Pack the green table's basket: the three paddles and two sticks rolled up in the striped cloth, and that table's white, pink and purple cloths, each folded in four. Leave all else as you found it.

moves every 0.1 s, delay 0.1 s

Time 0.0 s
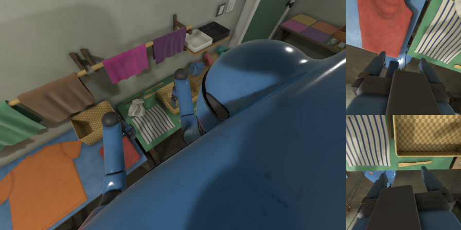C560 R510682380500600500569500572094e522647305 L432685316500600500569500572094e445642239 E453560

hold
B501497499
B503488496
B505477492
B508466488
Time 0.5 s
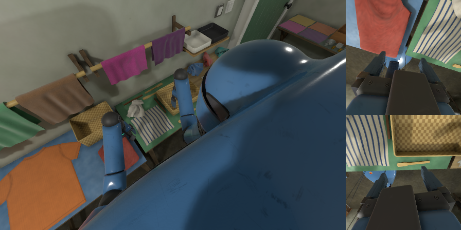C560 R511682381501600500569499572094e522647306 L433684317500600500569499572094e445642240 E453560

B510457484
B512450482
B512445480
B513443479
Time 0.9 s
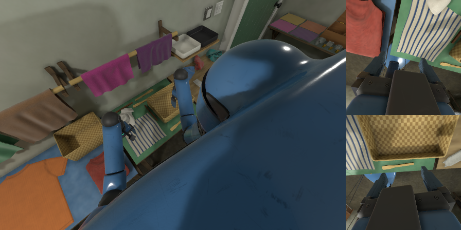C560 R510682380500600500569500572094e520647302 L432685316500600500569500572094e443642235 E453560

B513443479
B513445480
B511450482
B510457484
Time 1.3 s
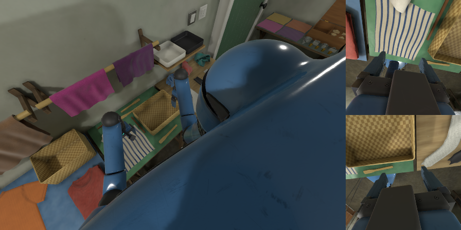C560 R510682380500600500569500572094e520647302 L432685316500600500569500572094e443642236 E453560

B508465487
B506475491
B503486495
R498497496 L498499496
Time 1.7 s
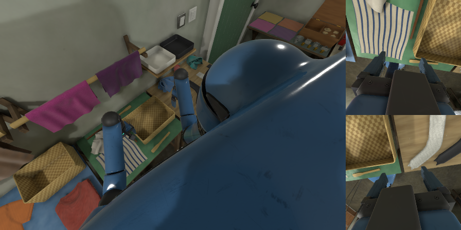C560 R510683379500600499569501572094e520647302 L432685315500600499569501572094e443642237 E453560

hold
hold
hold
hold
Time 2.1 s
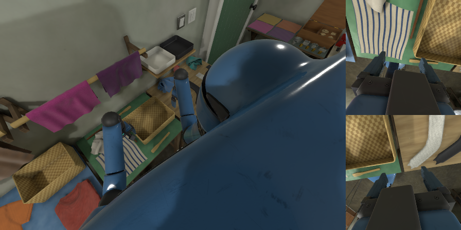C560 R510682381500600500569500572094e522647306 L432685317500600500569500572094e445642240 E453560

hold
hold
hold
hold
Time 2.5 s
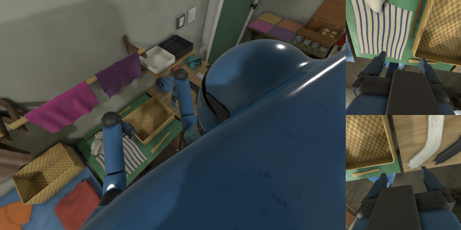C560 R510682380500600500569500572094e521647304 L432685316500600500569500572094e444642238 E453560

hold
E507499
E529495
E561489
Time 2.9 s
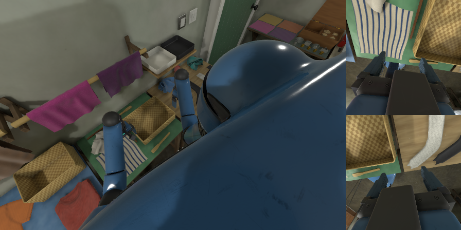C560 R513682380500600500570500571094e523647304 L434685317500600500570500571094e445642240 E454560

E593482
E615478
E621477
E609480
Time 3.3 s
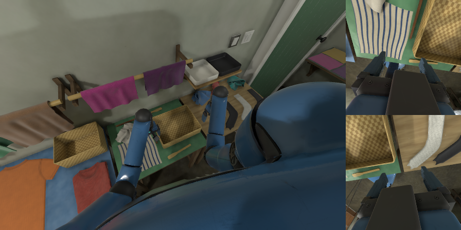C556 R570684361500600500593500538094e550648287 L472686334500600500593500538094e453644258 E477555

E580485
hold
hold
hold
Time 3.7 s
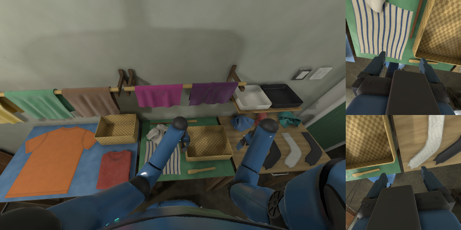C552 R608685330500600500600500506094e565650266 L507687336500600500600500506094e464645270 E496552

hold
hold
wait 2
B502500500
B507500500
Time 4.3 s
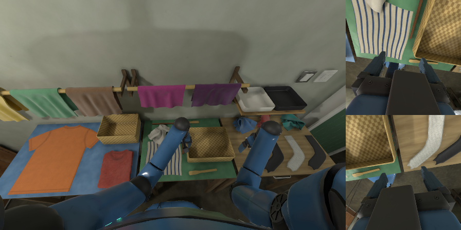C552 R610685327500600500600500504094e566650265 L510688335500600500600500504094e465645271 E497552

B515500500
B522500500
B525500500
B524500500
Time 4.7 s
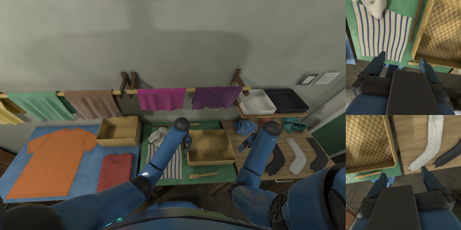C552 R610685328500600500600500504094e566650264 L510687336500600500600500504094e465645270 E497552

B518500500
B510500500
hold
hold
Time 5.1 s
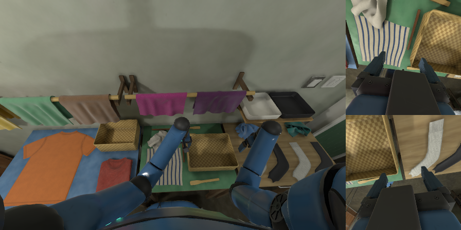C552 R610686326500600499600500504094e566650263 L510688334500600499600500504094e465645269 E497552

hold
hold
hold
hold
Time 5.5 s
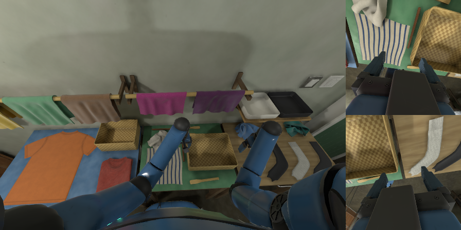C552 R610685327500600500600500504094e566650265 L510687336500600500600500504094e465645272 E497552

hold
hold
R499499497 L499498498
R495499496500496500500 L494498498501500500500
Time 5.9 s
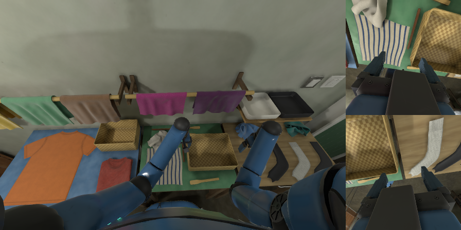C552 R610685327500600500600500504094e566650265 L510687335500600500600500504094e465645271 E497552

R490499496501492500495 L489497498502500500495
R487499494501491500500 L486496498503500500500
R485498492501490500491 L483496497503500500491
R483498491501488500500 L482495495504500501500
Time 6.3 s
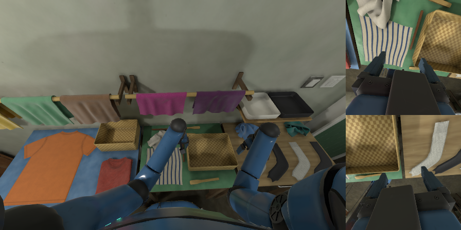C552 R606685324500600501599500515094e564651261 L505686334500600503600500504086e463647268 E497552

R482498490501486500490 L481494494504500501497
R482499489501486500500 L479494495504500500500
R481499490501485500495 L478494496505500500495
R479499490502484499500 L477494495505500501500
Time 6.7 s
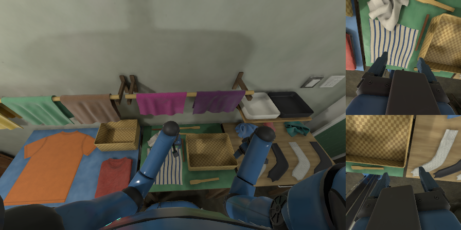C552 R598684321500600503593499536077e559652256 L496684333500600510600500504077e457649263 E497552

R478498489502484499496 L475494495505500501496
R477498487501483500500 L474493494505500500500
R476498487501482500495 L474493494505500500495
R476497487501482500500 L475493494505500501500
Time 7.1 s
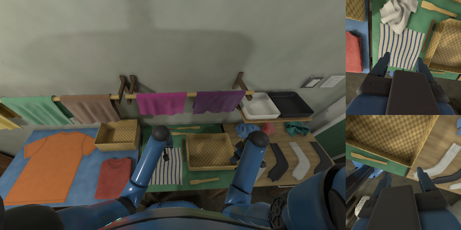C552 R588684315500600505581497559068e553654248 L485680330500598518600499504068e452652255 E497552

R477497487501482499496 L474492494505500501495
R477497488502482499500 L474492494505500501500
R476498488502482499495 L473493494506500501496
R476498487501483499500 L473493494506500500500
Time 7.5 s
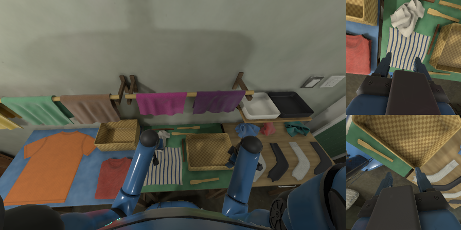C552 R577682310500600508561494579059e549654238 L473677328499597526600500503059e446653246 E497552

R476498487501483499496 L474493494505500500495
R477498488502483499500 L475493495505500501500
R478498488502483499496 L476493495505500501496
R479498488501484499500 L476493495505499501500
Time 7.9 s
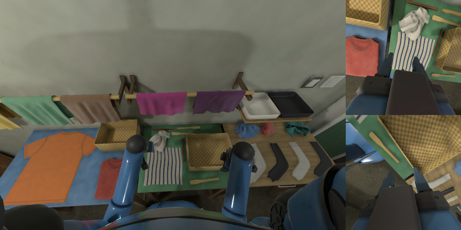C552 R567681305500599510538491592051e547652228 L461674326499594534600500503050e443654238 E497552

R480498489501485499496 L477494495505499501497
R481498490501485499500 L479494495505500500500
R481498490501486499497 L480494495504500500497
R483499491501487499500 L481495496504500501500
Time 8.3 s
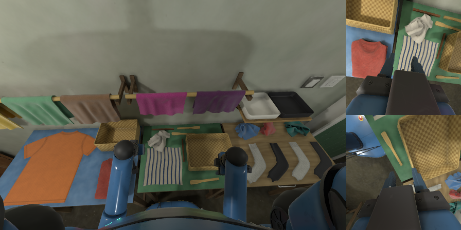C552 R557680300500599512514489598044e547651220 L451671323499591541600499504044e442653230 E497552

R485499492501488499500 L483495497504500501500
R486499493501490499500 L485496497503500500500
R488499494501491499496 L486496497502500500496
R490499495501493500500 L489497497502500501500
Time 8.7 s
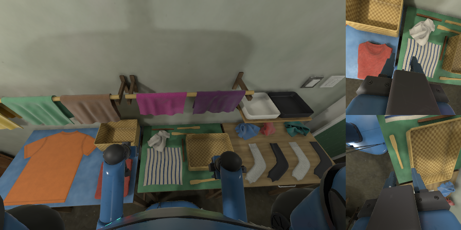C552 R551680297500599513497487599040e551649214 L444669322499589545600500503040e443653224 E497552

R492499496501494500500 L491497498502500501500
R495499497
hold
hold
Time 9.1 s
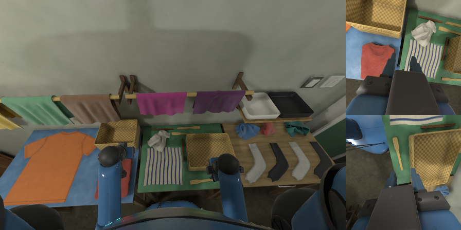C552 R548680295499599514490486598040e553648212 L441668321498588547600500503040e444652222 E497552

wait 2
R500500500
R500503500e500504501 L499503500e500503500
R500509500e500510501 L500509500e500510500
R500516500e500517500 L500516500e500516500
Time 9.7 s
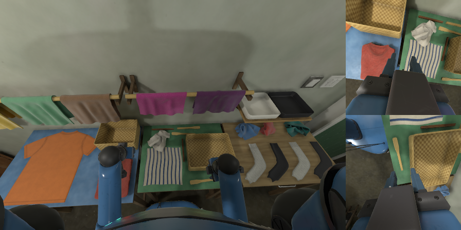C552 R548680295499599514490486598040e553648212 L441668321498588547600500503040e444652222 E497552

R500521500e500520499 L500521500e500519499
R500525500e500520498 L500525500e500520497
R500525500e500520499 L500525500e500520497
R500521500e500520500 L500521500e500520499
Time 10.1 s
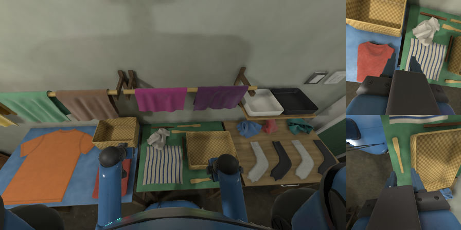C552 R548681295499599514490486598040e553648211 L441670321498588547600500503040e444652221 E497552

R500519500e500520500 L500519500e500520500
R500519500e500520500 L500519500e500520500
R500519500e500520500 L500519500e500520500
R500519500e500520500 L500519500e500520500
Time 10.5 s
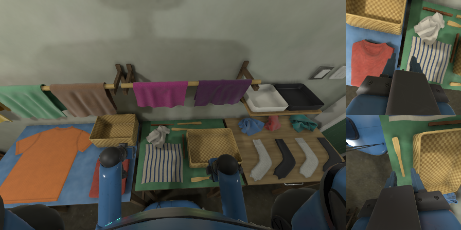C552 R548682295499599514490486598040e553648211 L441670321498588547600500503040e444652221 E497552

R500520500e500520500 L500520500e500520500
R500520499e500520500 L500520500e500520500
R500520500e500520500 L500519500e500520500
R500519500e500520501 L500519500e500520500
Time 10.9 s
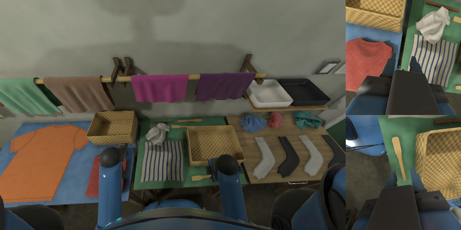C552 R548682295499599514490486598040e553648211 L441670321498588547600500503040e444652221 E497552

R500517500e500520501 L500517500e500520501
R500512500e499521503 L500512500e500520503
R500506500e500513503 L500506500e500512503
hold
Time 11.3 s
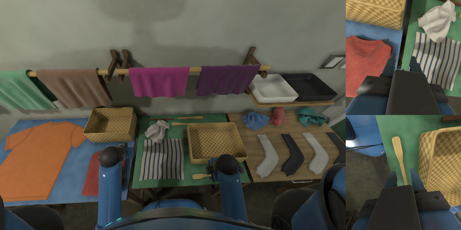C552 R548680295499599514490486598040e553648211 L441669321498588547600500503040e444652222 E497552

L500500500
hold
hold
R501508501498500500497
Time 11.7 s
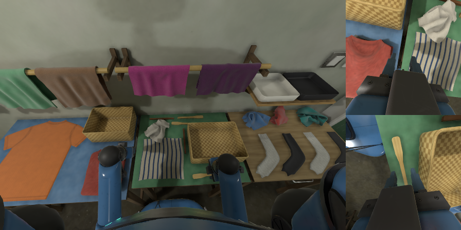C552 R548680295499599514490486598040e553648212 L441668321498588547600500503040e444652222 E497552

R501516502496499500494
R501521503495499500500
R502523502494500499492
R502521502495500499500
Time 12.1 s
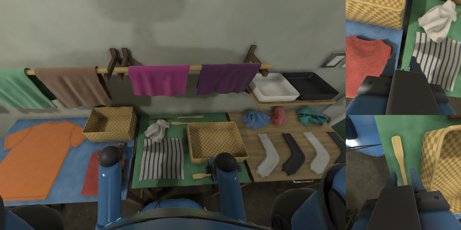C552 R548686296499600509489491599034e552649214 L441668321498588547600500503040e444652222 E497552

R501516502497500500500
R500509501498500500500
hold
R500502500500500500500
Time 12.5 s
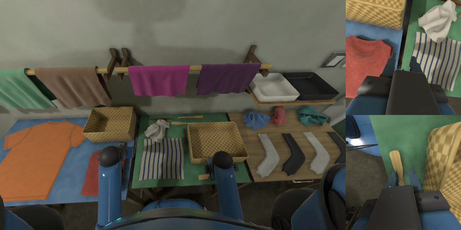C552 R549692296499600504489496599032e552650216 L441668321498588547600500503040e444652222 E497552

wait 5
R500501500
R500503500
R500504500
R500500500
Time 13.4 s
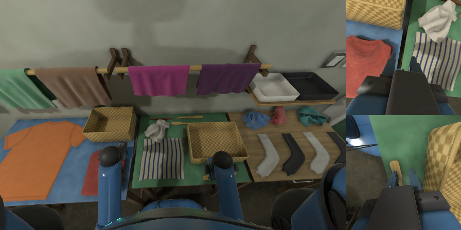C552 R549693297499600503489496599032e552650216 L441668321498588547600500503040e444652222 E497552

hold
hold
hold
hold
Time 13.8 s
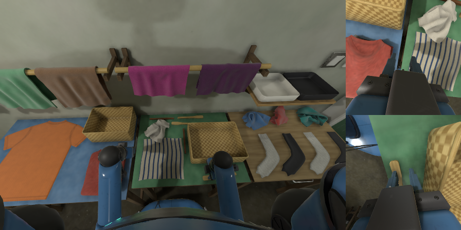C552 R549692297499600503489497599032e552650216 L441668321498588547600500503040e444652222 E497552

hold
R503493499
R507488498
R512492498
R517498497
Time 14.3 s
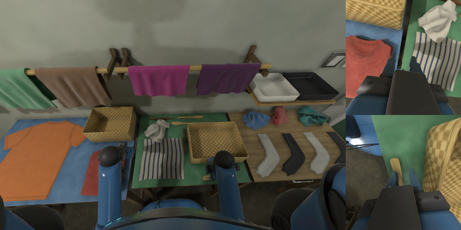C552 R550690296499600504489496599032e551650216 L441668321498588547600500503040e444652222 E497552

R521500497499500499500
R523501498499500499503
R521502498
R516501499499500499500
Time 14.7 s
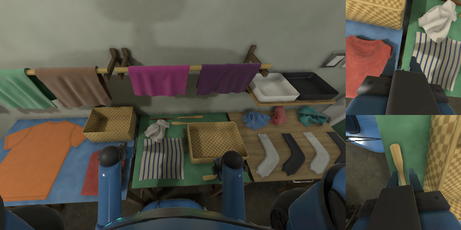C552 R558689295500600503489497599032e547650217 L441668321498588547600500503040e444652222 E497552

R509500499
hold
R500500500500500500500
hold
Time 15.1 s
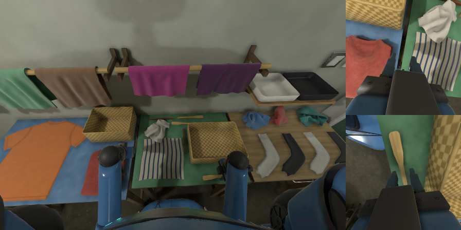C552 R563690294500600502489498599035e545650218 L441668321498588547600500503040e444652222 E497552

R500500500
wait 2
R500501500
R500502500
R500503500500500500497
R500504500
R500504500
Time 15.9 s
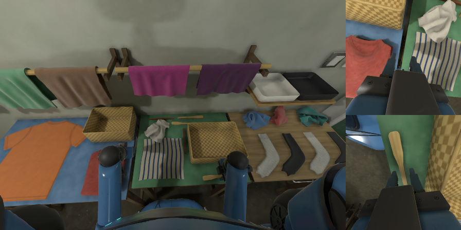C552 R563691294500600502489498599035e545650218 L441668321498588547600500503040e444652222 E497552

R500504500
R500503500500500500497
R499503500
R499504500
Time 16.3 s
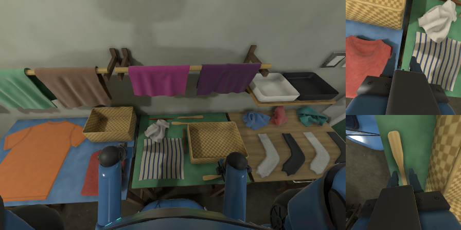C552 R563693294500600502489498599031e545650217 L441668321498588547600500503040e444652222 E497552

R500504499499500500500
R500504500
R500503500
R500503500500500500497
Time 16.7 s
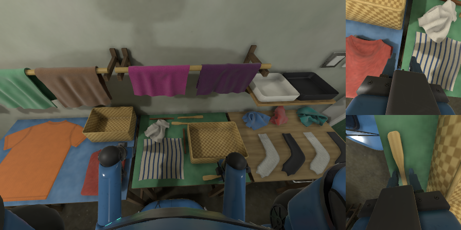C552 R563695294500600501489499599031e545650217 L441668321498588547600500503040e444652222 E497552

R500504500
R500500500
hold
hold
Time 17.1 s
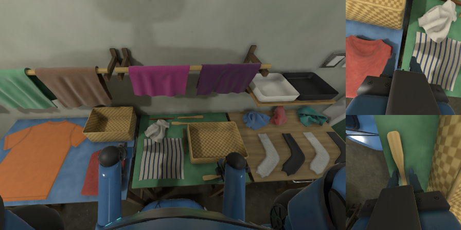C552 R563695294500600501489499599028e545650218 L441668321498588547600500503040e444652222 E497552

hold
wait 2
R500499500500500500494
hold
hold
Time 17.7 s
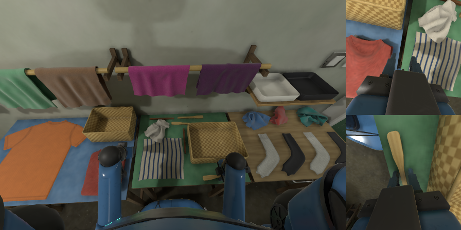C552 R563695294500600501489499599028e545650217 L441668321498588547600500503040e444652222 E497552

hold
hold
hold
R500499500500500500478
hold
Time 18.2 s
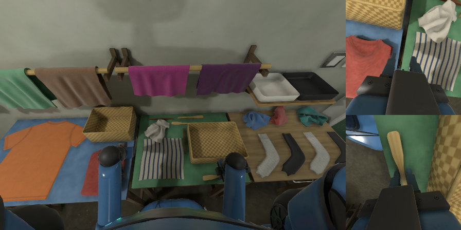C552 R563695294500600501489499599015e545650217 L441668321498588547600500503040e444652222 E497552

hold
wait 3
R497493500502501500500
R494486500505502500500
R492484499506501501500
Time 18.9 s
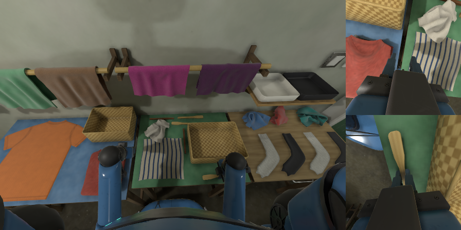C552 R563693294500600502490498599013e545650217 L441668321498588547600500503040e444652222 E497552

R489485498505501501500
R485489499503501500500
R481495500502501500500
R476497500502501501500
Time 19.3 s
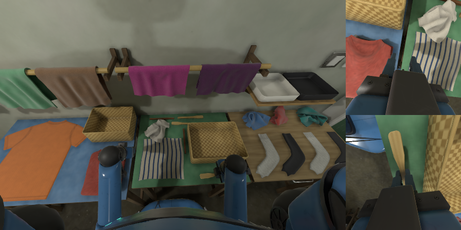C552 R558687294500600509492491599013e546648212 L441668321498588547600500503040e444652222 E497552

R470497500502501501500
R466497501
R463498501501501501500
R461498502501501501500
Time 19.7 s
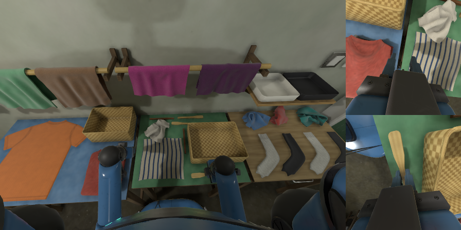C552 R547686294500599512493488599013e555648211 L441668321498588547600500503040e444652222 E497552

R459498502
R460499502501500501500
R461499503
R463499504500501501500
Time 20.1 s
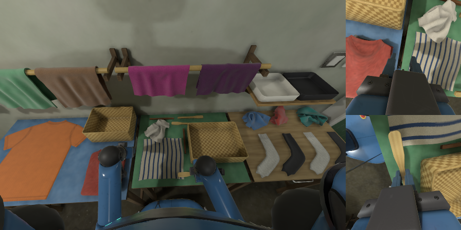C552 R527685295500599514494486599013e563650220 L441668321498588547600500503040e444652222 E497552

R465499505
R467500507
R468501510499500501500
R467501514498501501500
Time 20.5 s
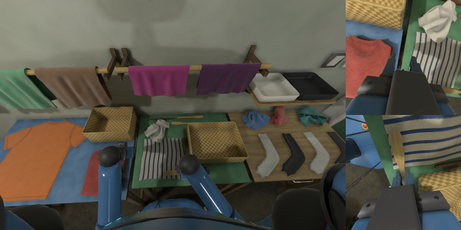C552 R512685298500599514495486599013e560653232 L441668321498588547600500503040e444652222 E497552

R467502518498501500500
R468503521498500500500
R469503521497500500500
R472503521497501500500
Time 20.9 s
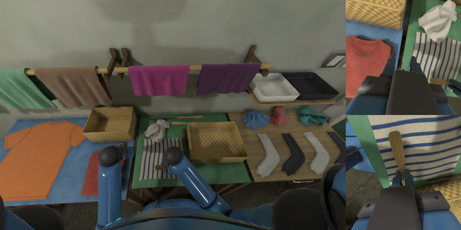C552 R497686306500599511496489599013e549654244 L441668321498588547600500503040e444652222 E497552

R476503520498501500500
R482503516498500501500
R486504512497500501500
R491505508497500500500
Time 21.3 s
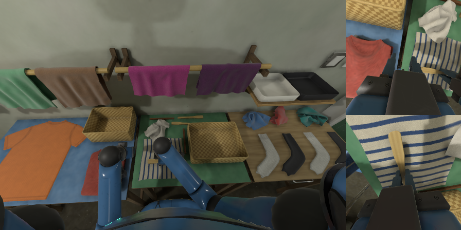C552 R487688314500600507497493600013e539652255 L441668321498588547600500503040e444652222 E497552

R494506505497500500500
R496507504498500500500
R498506503498500500500
R499503501
